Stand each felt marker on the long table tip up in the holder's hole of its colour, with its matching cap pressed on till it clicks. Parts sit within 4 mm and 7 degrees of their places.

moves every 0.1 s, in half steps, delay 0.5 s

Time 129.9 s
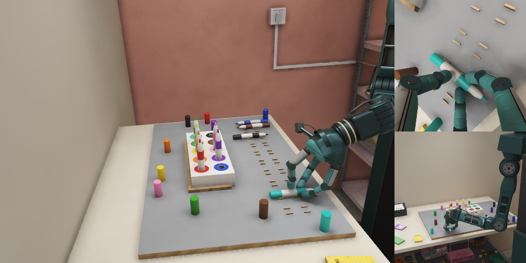C524 R558613413453588496588547507023t500475652i515509653m485509653e636574473

Ri486492492m514492492
hold
hold
R500488500
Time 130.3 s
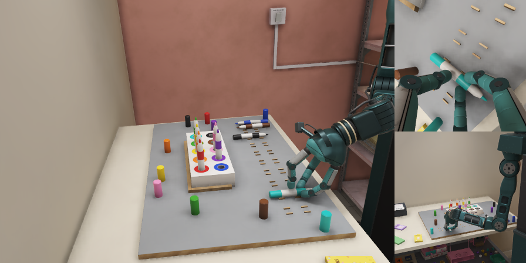C524 R558613413453588496588547508021t500476652i514508654m486508654e636574473

R497472501499502497500
R481452507488514492500
R464436516477528487500
R444420525467540480500
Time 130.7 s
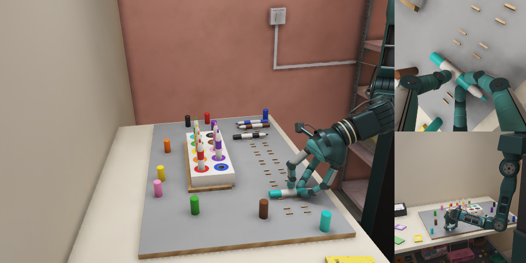C524 R558613413453588496588547508020t500476652i514508654m487507653e636574473

R429412533462548473500
R420408538460552472500
R418410543460554472500
R419414550457552473500
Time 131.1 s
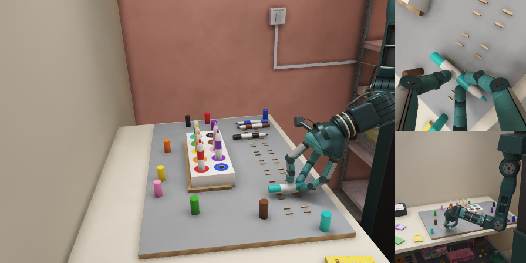C524 R555606414456590493590544498020t500476652i514508654m487507653e633574470

R421420560455552473500
R422428572455552473500
R424440582457552473500
R429460595456552475500
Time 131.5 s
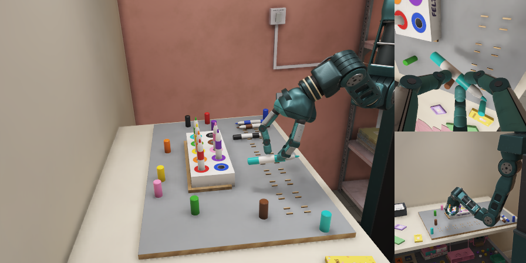C524 R540587421469593480587520455020t500476652i514508654m487507653e615568461

R435478606456552475500
R445500613456552477500
R453520615454552481500
R456540612453552482500
